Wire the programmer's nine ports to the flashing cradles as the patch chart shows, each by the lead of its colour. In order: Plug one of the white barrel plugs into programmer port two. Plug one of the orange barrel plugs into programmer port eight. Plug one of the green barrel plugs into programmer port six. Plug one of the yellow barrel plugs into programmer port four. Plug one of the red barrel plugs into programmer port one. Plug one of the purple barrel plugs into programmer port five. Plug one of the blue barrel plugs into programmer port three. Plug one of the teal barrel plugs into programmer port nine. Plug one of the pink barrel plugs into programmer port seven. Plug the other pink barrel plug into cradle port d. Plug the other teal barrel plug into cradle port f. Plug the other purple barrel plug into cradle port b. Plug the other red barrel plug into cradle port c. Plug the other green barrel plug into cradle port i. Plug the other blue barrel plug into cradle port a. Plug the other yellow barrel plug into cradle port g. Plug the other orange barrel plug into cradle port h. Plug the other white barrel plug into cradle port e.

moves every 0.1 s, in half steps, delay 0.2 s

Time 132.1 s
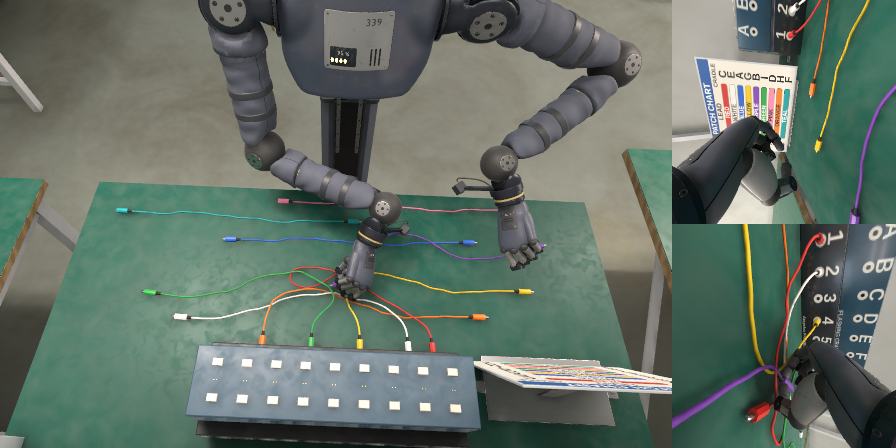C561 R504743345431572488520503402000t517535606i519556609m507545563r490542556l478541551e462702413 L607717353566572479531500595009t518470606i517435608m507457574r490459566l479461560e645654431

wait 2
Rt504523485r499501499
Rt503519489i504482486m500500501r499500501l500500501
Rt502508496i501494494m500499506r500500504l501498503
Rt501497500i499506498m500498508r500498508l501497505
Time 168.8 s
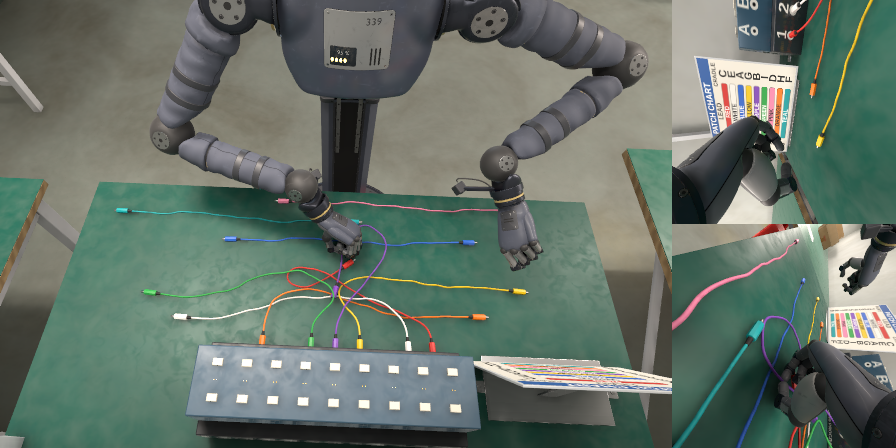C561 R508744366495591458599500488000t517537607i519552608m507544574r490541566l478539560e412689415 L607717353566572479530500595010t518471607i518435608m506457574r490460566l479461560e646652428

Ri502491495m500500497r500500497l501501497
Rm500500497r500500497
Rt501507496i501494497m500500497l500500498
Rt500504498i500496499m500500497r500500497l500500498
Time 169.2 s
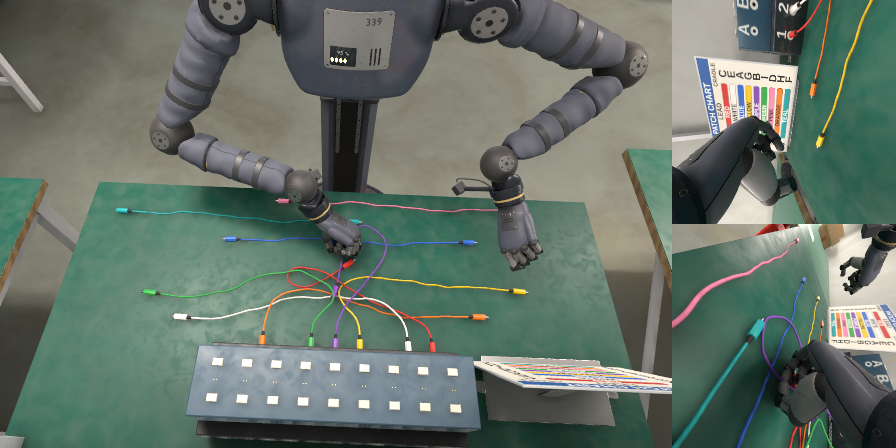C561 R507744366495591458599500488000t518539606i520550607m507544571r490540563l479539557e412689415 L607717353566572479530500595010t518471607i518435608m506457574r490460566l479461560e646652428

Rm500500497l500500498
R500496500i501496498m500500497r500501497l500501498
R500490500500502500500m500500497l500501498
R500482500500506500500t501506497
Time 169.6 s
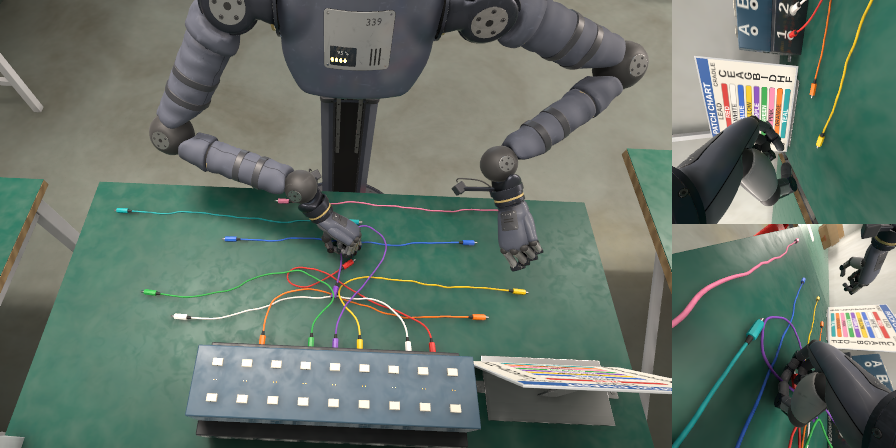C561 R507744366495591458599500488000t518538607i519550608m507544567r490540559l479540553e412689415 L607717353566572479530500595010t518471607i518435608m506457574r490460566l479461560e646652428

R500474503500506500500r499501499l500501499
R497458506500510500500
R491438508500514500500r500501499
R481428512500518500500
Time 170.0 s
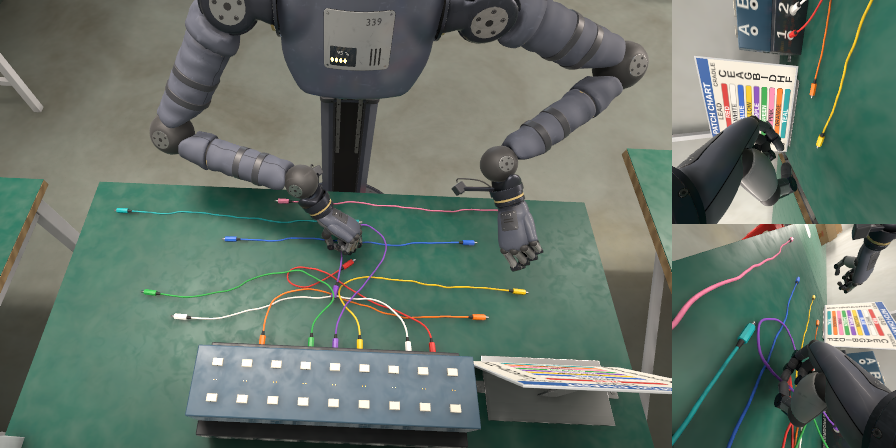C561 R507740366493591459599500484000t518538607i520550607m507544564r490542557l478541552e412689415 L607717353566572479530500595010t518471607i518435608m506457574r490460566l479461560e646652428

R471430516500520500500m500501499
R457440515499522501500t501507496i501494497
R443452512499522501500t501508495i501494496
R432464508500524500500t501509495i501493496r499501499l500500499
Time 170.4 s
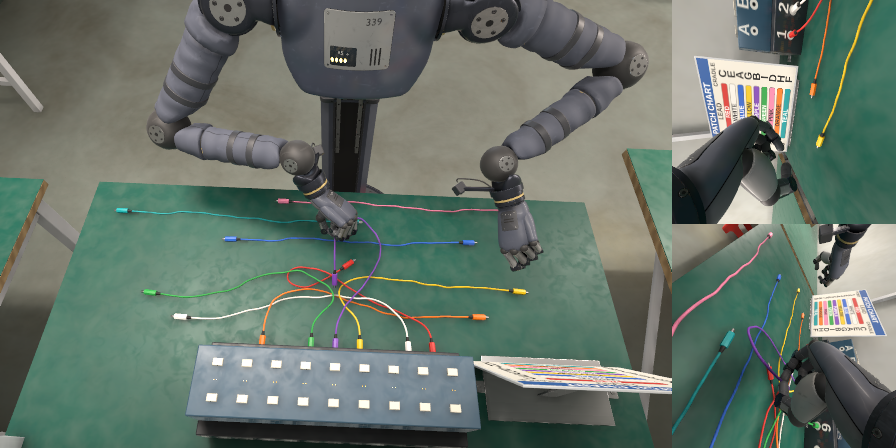C561 R502725369488591460596499471000t518538607i520550607m507545564r490542556l478542552e410689418 L607717353566572479530500595010t518471607i518435608m506457574r490460566l479461560e646652428

R426476505501524501500t501510494i500492495
R423484502501524501500t501511494i501491495
R421490499500524500500t501509495i502493496
R421494499499526501500t500506497i501495498m500500499
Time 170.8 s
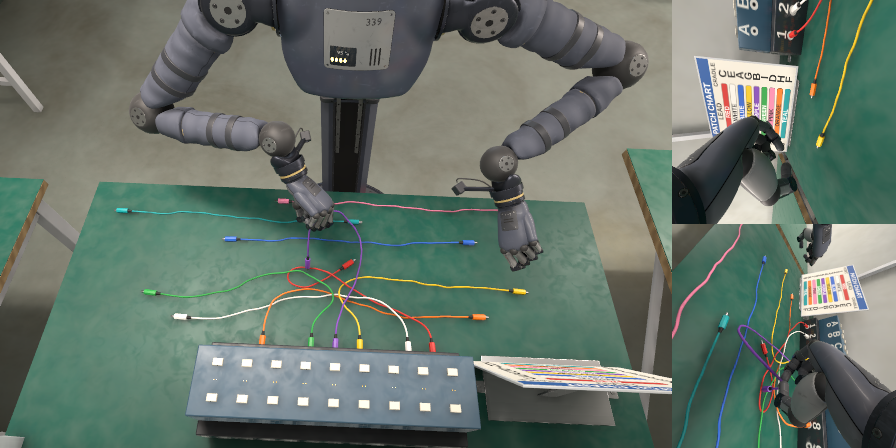C561 R487718370481591463589500454000t518538607i519550607m507545563r490543556l478542551e401683425 L607717353566572479530500595010t518471607i518435608m506457574r490460566l479461560e646652428

R421498499499526501500t500505497i501496498
R422502498500526500500t501506497
R421502497500526500500m500500501r500500501l501500501
R421506497501526501500t500506497
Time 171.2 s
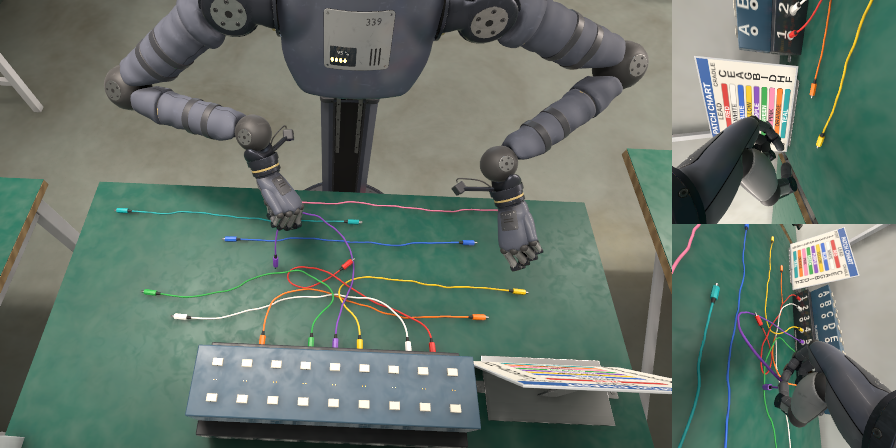C561 R470717370474591467579500438000t518538607i520550607m507545562r489543556l478542551e391673433 L607717353566572479530500595010t518471607i518435608m506457574r490460566l479461560e646652428

R422508495500526503500e467442514
R421512494499528501500
R421514494500528500500
R421516497500526500500
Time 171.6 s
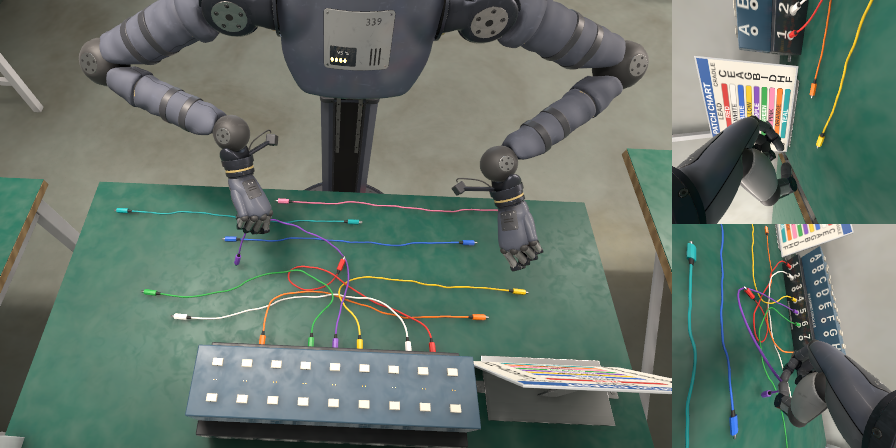C561 R453718370468591473565500424000t518538607i520550607m507545563r490543557l478542552e383660437 L607716353566572479530500595010t518471607i518435608m506457574r490460566l479461560e646652428

R422518495500526500500
R422522495501526501500
R425524495501524501500
R425526495499524501500
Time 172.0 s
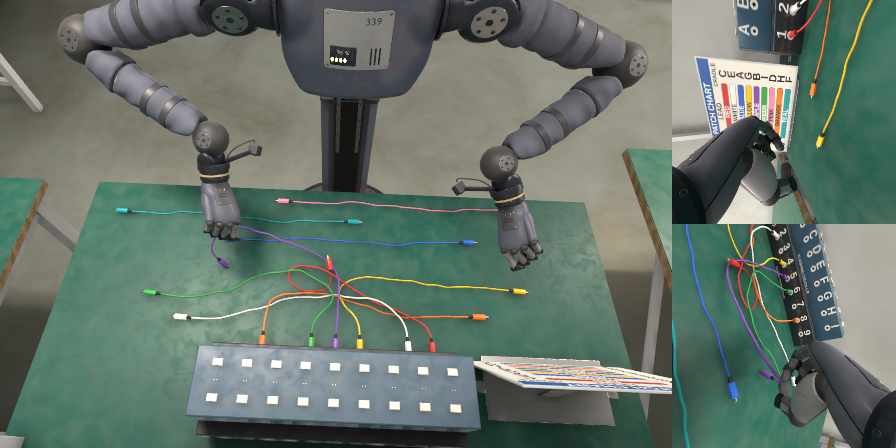C561 R436722369464591480549500413000t518538607i520550607m507545563r490543557l478542552e378648440 L607717353566572479530500595010t518471607i518435608m506457574r490460566l479461560e646652428

R425530495499524501500
R428534495500522500500
R431538496500522500500
R434542496500522500500
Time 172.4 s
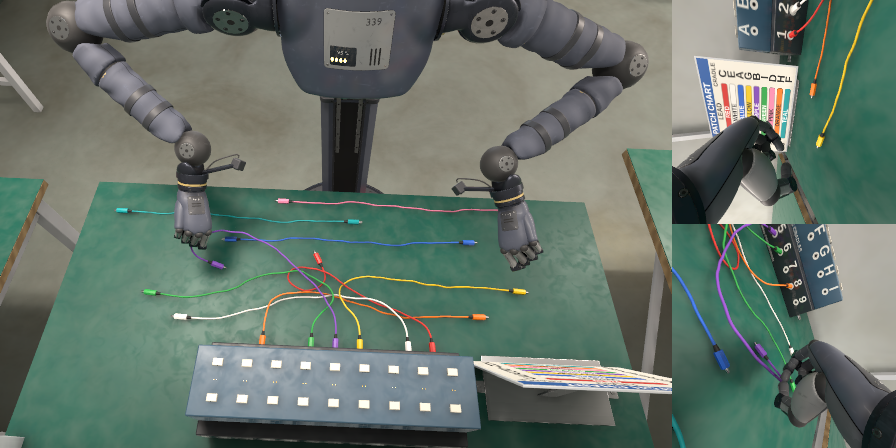C561 R419728368460591486533500405000t518538607i520550607m507545563r490543557l478542552e376642440 L607717353566572479530500595010t518471607i518435608m506457574r490460566l479461560e646652428

R438548497500520500500
R446546498499516501500
R466536499500512500500
R480524499501508501500
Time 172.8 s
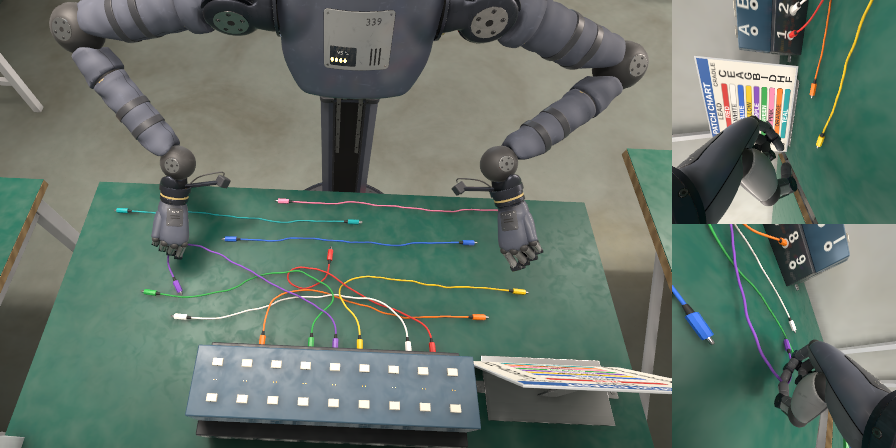C561 R405738367459591493518500402000t518538607i520550607m507545563r490543557l478542552e376643441 L607717353566572479530500595010t518471607i518435608m506457574r490460566l479461560e646652428

R489518500
R493512501500502500500
hold
hold
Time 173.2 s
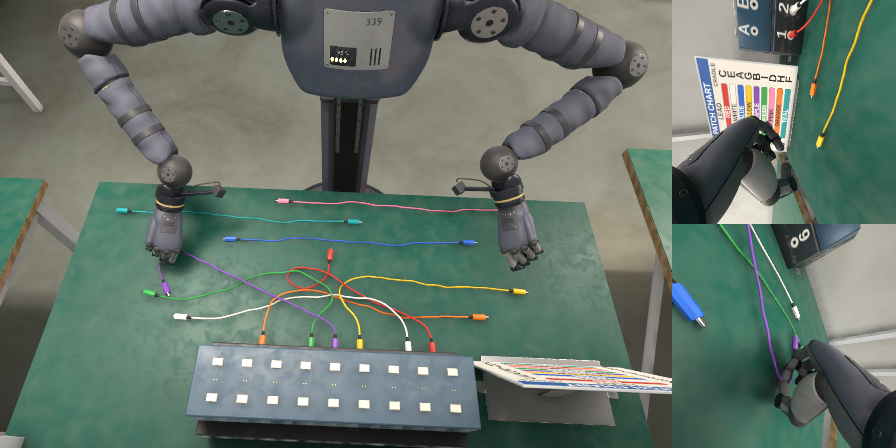C561 R401743367458591495513501401000t518538607i520550607m507545563r490543557l478542552e378648442 L607717353566572479530500595010t518471607i518435608m506457574r490460566l479461560e646652428

hold
Rt500503499i500499500m500499501r500500501
Rt499491508i497512509m499499505r500500502l500500502
Rt498475513i496529513m499500506r500498504l500499504
Rt497471512i496534512m500500506r500499505l501498506
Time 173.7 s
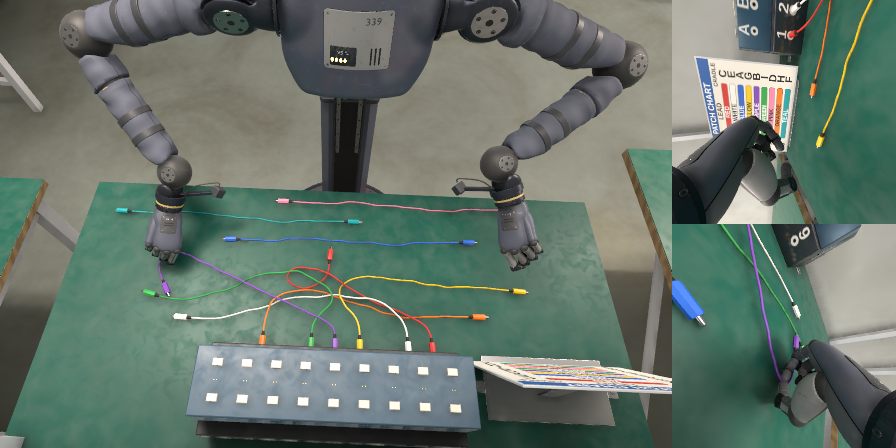C561 R401743367458591495512500401000t518538607i520550608m507545564r490543557l478542552e378648442 L607717353566572479530500595010t518471607i518435608m506457574r490460566l479461560e646652428

Rt499474507i497532507m500500503r500499504l501498505
Rt500478503i498527503m500499505
Rt501483500i500521500r500500502l500500502
Rt501486500i501514499r500500502l500500501
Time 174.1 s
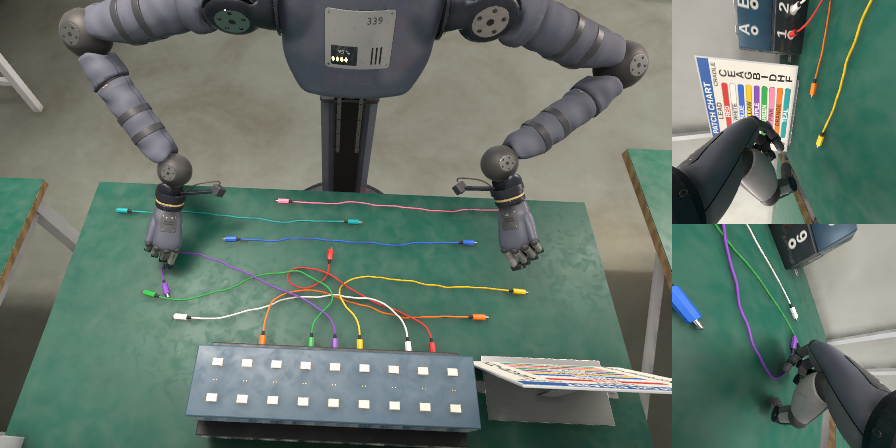C561 R401741367458591494513500401033t513514620i515579621m506544570r490541562l479540557e378647442 L608717353566572479530500595010t518471607i518435608m506457574r490460566l479461560e646652428

R497512503t504490499
Rt505497499i502502500
Rt503502499i502499501r500499501
Rt502506500i503497501 L499500499
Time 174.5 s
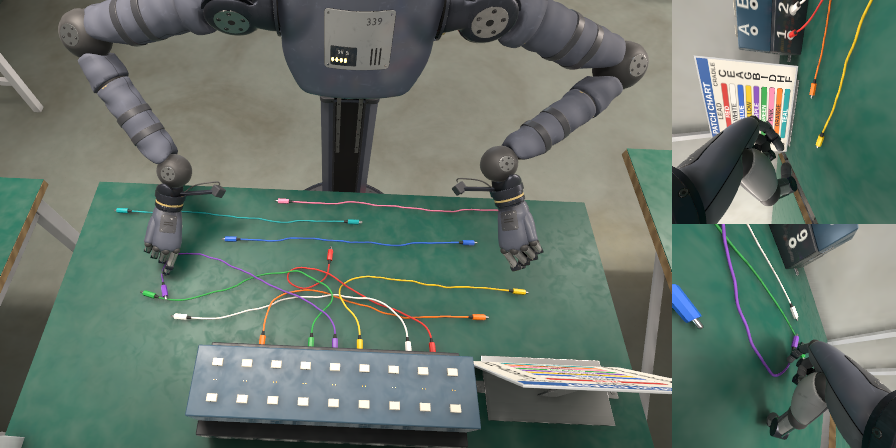C561 R401742366458591495513500401057t511498620i513598621m506543574r490541565l478539559e378647442 L607717353566572479530500595010t518471607i518435608m506457574r490460566l479461560e646652428

R499502499t503509500i503495501
R500486494t501512500i503492502
R500464492t501509499i503491501
R500438489t503501501i501494500
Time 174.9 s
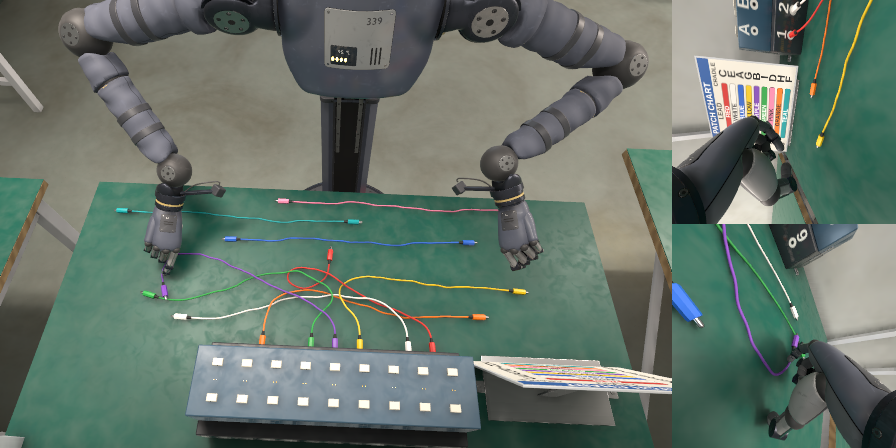C561 R401742367458591495512500401053t512502619i514598621m506543574r490540566l478539559e378647442 L607717353566572479530500595010t518471607i518435608m506457574r490460566l479461560e646652428

R502432490i499497500
R503440494t502496502
R502450496t499498501
R499452496
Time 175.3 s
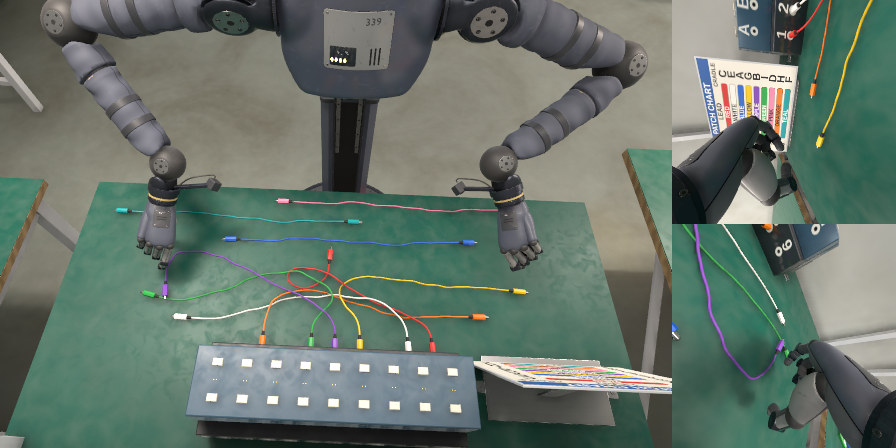C561 R401731365458591495513500401043t516508620i516589622m506543574r490540566l478539559e375637439 L607717353566572479530500595010t518471607i518435608m506457574r490460566l479461560e646652429

R500464497t499499500
R500482500
R500496500
hold
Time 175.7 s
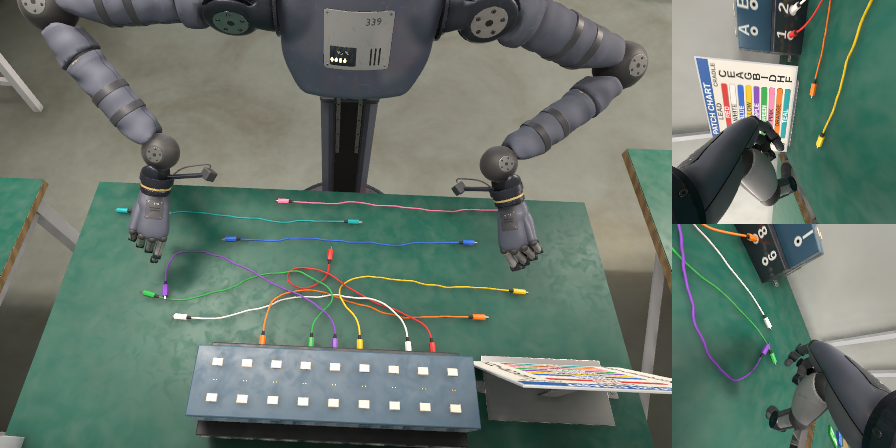C561 R401721364458591495513500401045t515506621i515588622m506543574r490540566l478539559e374626435 L607717353566572479530500595010t518471607i518435608m506457574r490460566l479461560e646652429

hold
Rt499500500
Rt500502498i500496494 L497500500500502500500
Rt501509491i501488485 L480502502500506500500
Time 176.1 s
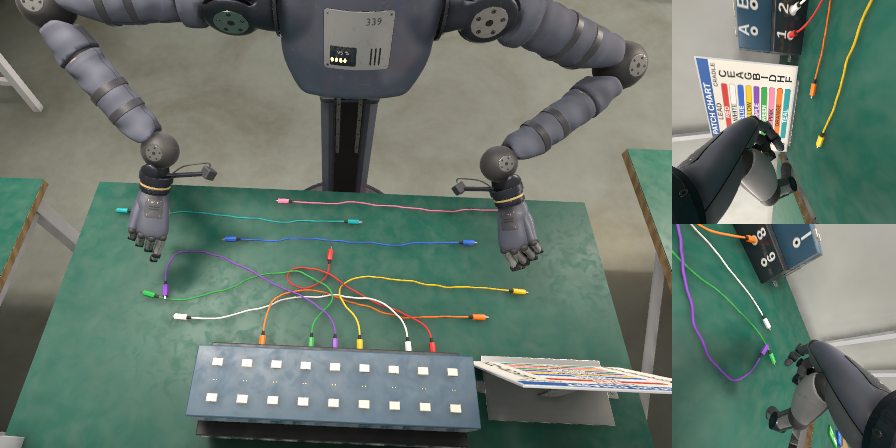C561 R401721364458591495512500401045t515505621i515588622m506543574r490540566l478539559e373625435 L607717353566572479530500595010t518471607i518435608m506457574r490460566l479461560e646652429

Rt502513486i501489486 L459504505503512500500
Rt502511488i501490492 L436504507506520503500
Rt501509493i501491498 L420504508506526503500
Rt501509498i501489500 L409506507507530505500
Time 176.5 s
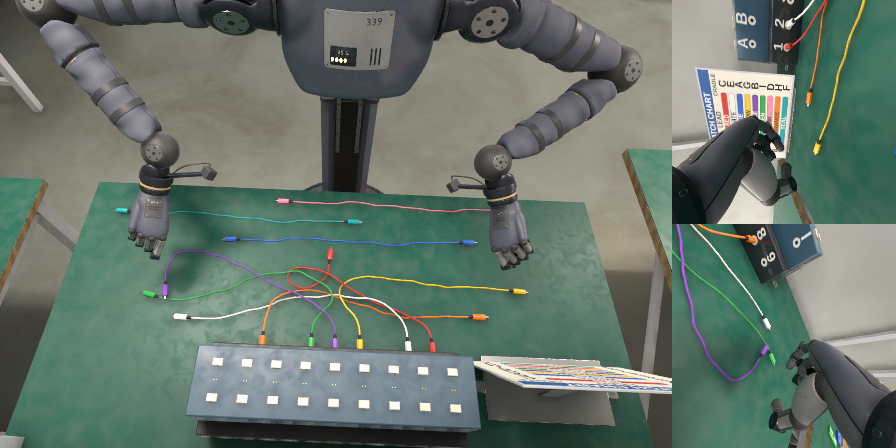C561 R401721364458591495512500401028t516516610i516576608m506543574r490540566l478539559e373625435 L601717354564573476536499593010t518471607i518435608m506457574r490460566l479461560e645654428

Rt501510500i501495500 L405506509508534506500
Rt501505500i500499500 L406506510508536506500
Rt499497499i500498499m500500499 L408506509508538506500
Rt500497500i500498500m500501500 L410506509508538506500
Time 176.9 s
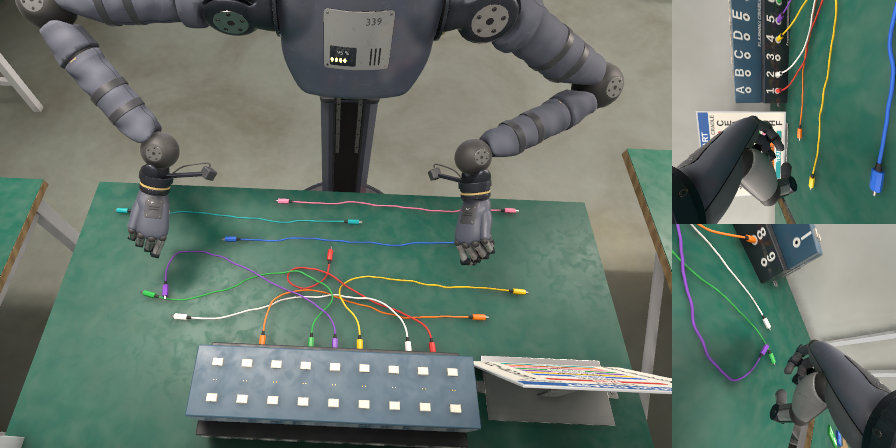C561 R401721364458591495512500401013t517527607i518567608m506543574r490540566l478539559e373625435 L581718355555576466557495582010t518471607i518435608m506457574r490460566l479461560e640663427

Rt500501500m500500501 L413506509508538506500e480524472
Rm500500501 L415506508508536506500e480522469
Rt500501500i500499500 L418506508508536506500
Rt500503498i501495498m500500498r500500499l501500499 L418506508508538506500
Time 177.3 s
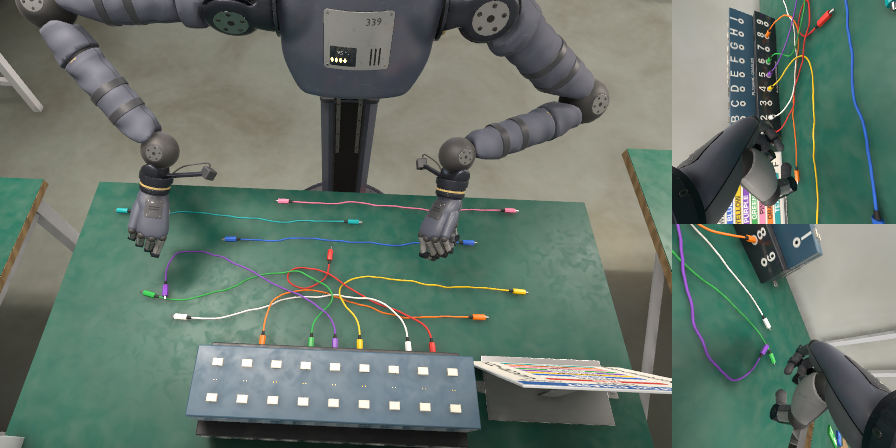C561 R401721364458591495513500401013t517527607i517565608m506544574r490540566l478539559e373625435 L561720356541580457578493563010t518471607i518435608m506457574r490460566l479461560e635670422

Rt500502500i500499500m500500499r500500501l500500501 L416506509508538506500
Rt500503499i500497499r501500500l501500500 L415506508508536506500
Rt500500501i499502501m500500501r500500501l500500501 L415508508508536506500
L412508508508536506500
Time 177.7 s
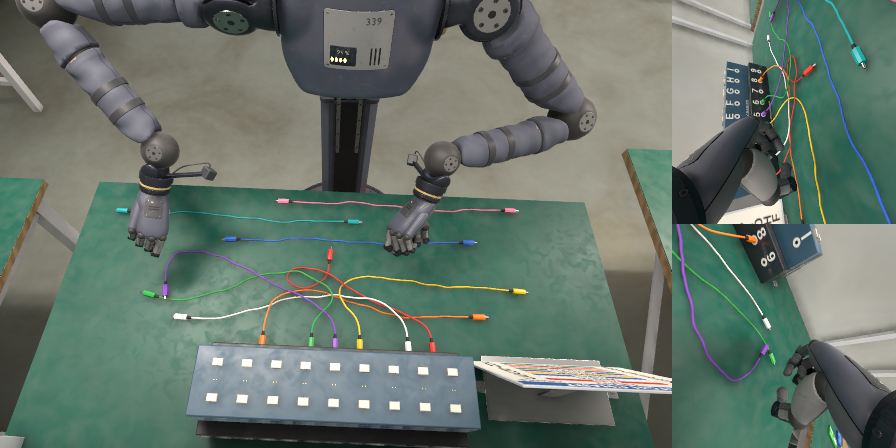C561 R401721364458591495512500401009t517529606i518563607m506543573r490540566l479539559e373625435 L543722358526584453592493539010t518471607i518435608m506457574r490460566l479461560e629675415

L409508507508538506500
L405510509508538506500
L403512510508536506500
L410512509508532506500
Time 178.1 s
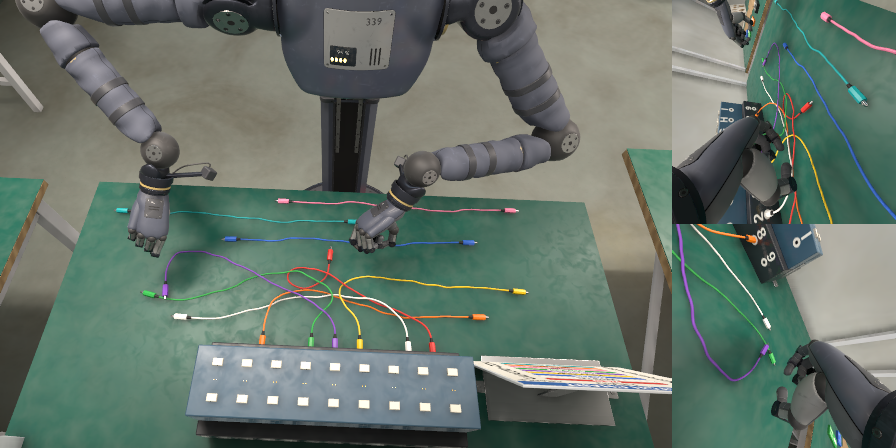C561 R401721364458591495512500401009t517529606i518564608m506543574r490540566l479539560e373625435 L523724359510588453599495512010t518471607i518435608m506457574r490460566l479461560e620680405

L420510508507526505500
L440508506506518503500
L459506505504512502500
L480504502503506503500
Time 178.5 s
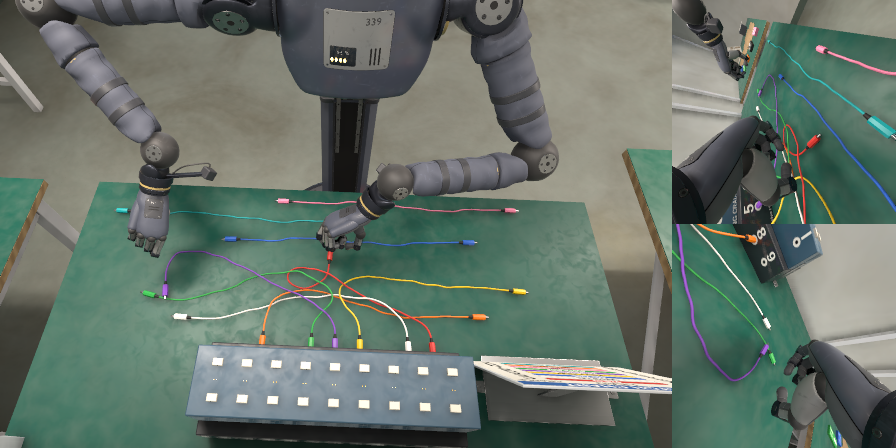C561 R401721364458591495512500401010t517529606i518564608m506543574r490540566l479539560e373625435 L504726361497590457599498490010t518471607i518435608m506457574r490460566l479461560e608684394

L494502500
hold
L501500501500500500500
L501502501
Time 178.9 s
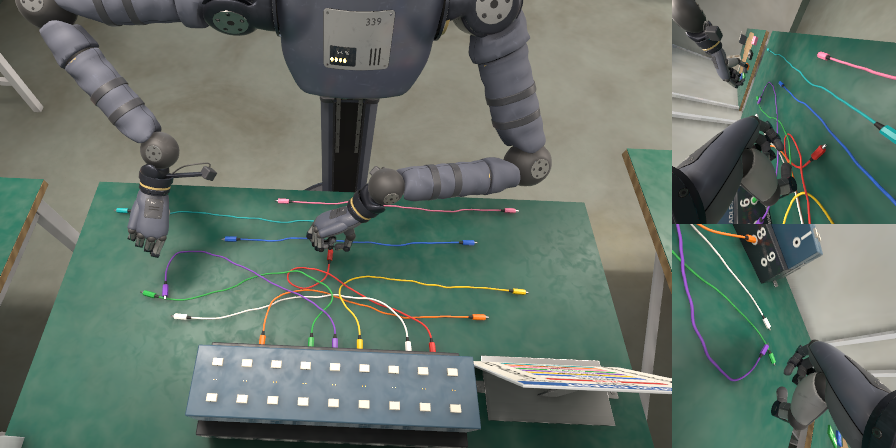C561 R401721364458591495513500401010t517529606i518564608m506543574r490540566l479539560e373625435 L500727361494591458599500486010t518471607i518435608m506457574r490460566l479461560e603684391

L500516503
L501532504500498500500
L501544507500496500500
L503548506500496500500
L500542503
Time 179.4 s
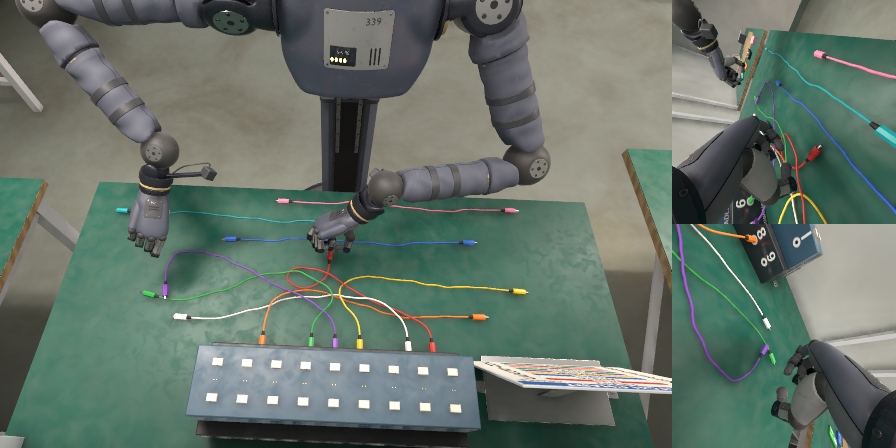C561 R401721364458591495512500401010t517529606i518564608m506543574r490540566l479539560e373625435 L500730362495591458599500487010t518471607i518435608m506457574r490460566l479461560e603685393

L500534500499498501500
L500530500
L501528501
L501522501
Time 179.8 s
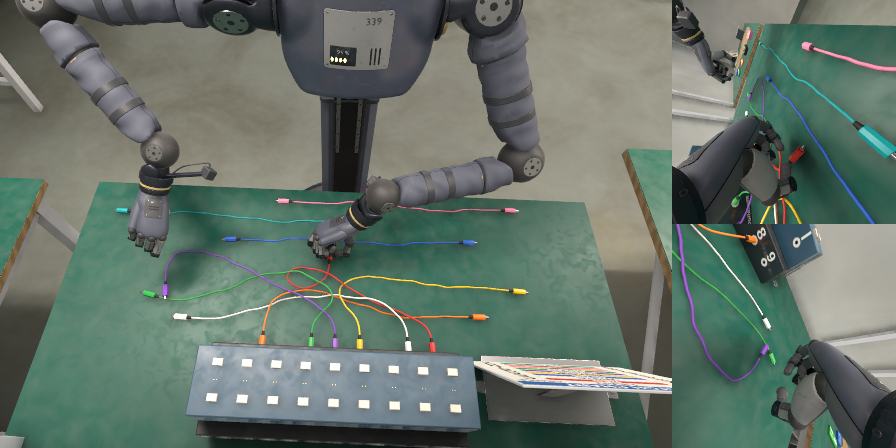C561 R401721364458591495513500401010t517529606i518564608m506543574r490540566l479539560e373625435 L500739362495591458599500489010t518471607i518435608m506457574r490460566l479461560e602688397

L500514500
L500508500
hold
hold
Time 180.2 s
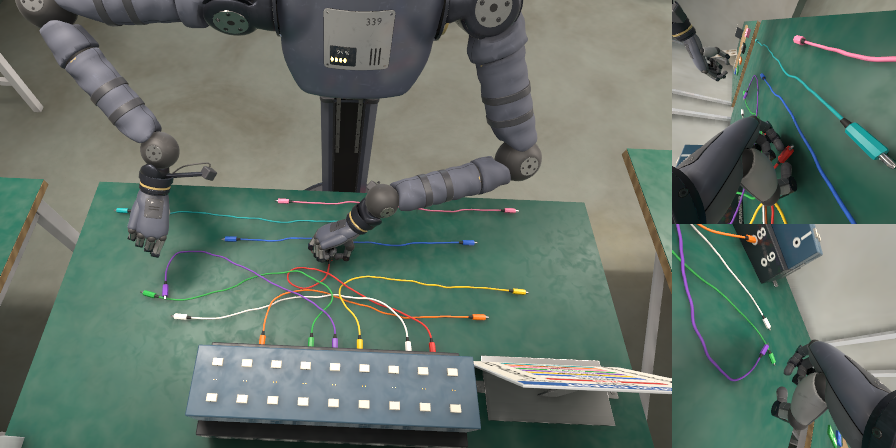C561 R401721364458591495513500401010t517529606i518564608m506543574r490540566l479539560e373625435 L500744362495591458599500489010t518471607i518435608m506457574r490460566l479461560e602689398

Lt500495500i500504501
L500504500
Li500505500
L503506500t500498500i500505500
Li500505500
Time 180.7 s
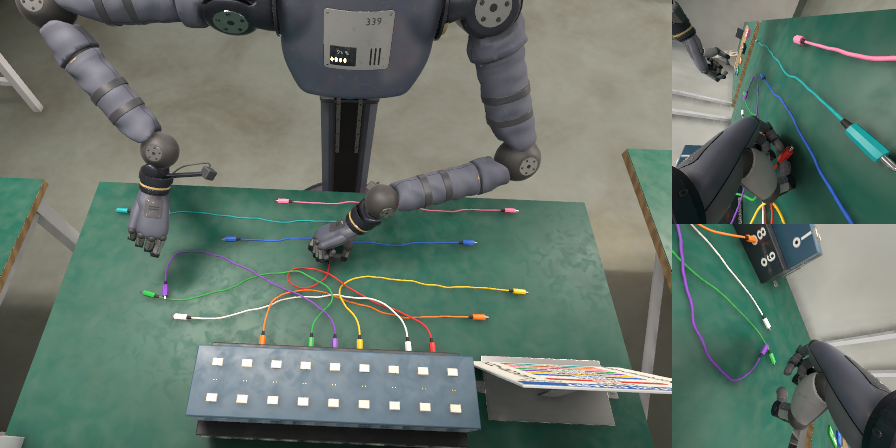C561 R401721364458591495513500401010t517529606i518564608m506543574r490540566l479539560e373625435 L499744363495590458599501489004t517467606i518438608m506457574r490460566l479461560e602689398

Lt500503500i500500501
L504508499t501495496i501507496m500500499r500500499l500500499
Lt502486491i503514491m500500497r500500497l501500497
Lt503480488i504519488
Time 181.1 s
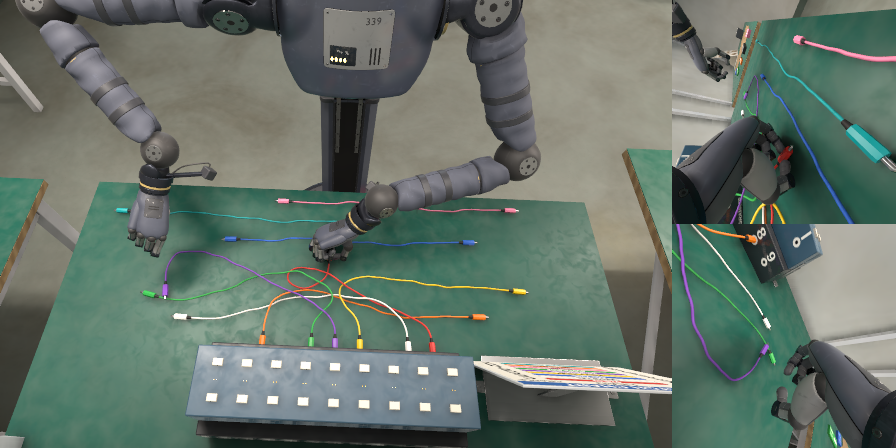C561 R401721364458591495512500401010t517529606i518564608m506543574r490540566l479539560e373625435 L499744363495590458599501489003t517467606i518441608m506457574r490460566l479461560e602689398

Lm500500497r500500497l501499497
Lt502480488i504520488m500500497r500500497l501499497
Lt502479488m500500497
Lm500500497r500500497l500500498
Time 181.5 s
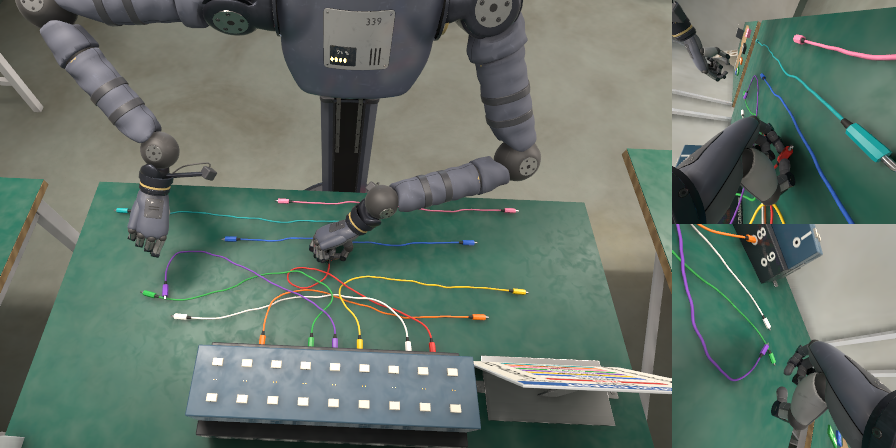C561 R401721364458591495512500401010t517529606i518564608m506543574r490540566l479539560e373625435 L499745362495590458599501489001t518465605i519442607m506457570r490460562l479461556e602689398

Lm500500497r500500497l500500498
hold
L500500500t503479487m500500497r499499498l500499498e499492484
Le503474459
